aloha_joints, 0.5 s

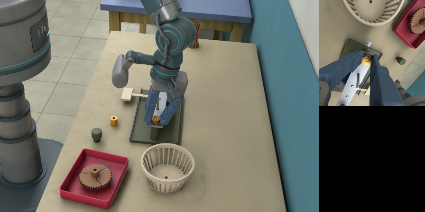R joints 28 63 76 -9 49 -123, 565 -317 79, -19 -4 -98, -96 -20 19, 24. Torso joints 256. Camera 656 -1173 771, -7 80 -60, 99 12 5
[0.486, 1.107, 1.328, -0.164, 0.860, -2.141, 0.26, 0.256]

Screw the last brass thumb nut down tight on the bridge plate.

[0.548, 1.115, 1.311, 0.107, 0.887, -1.198, 0.00, 0.256]
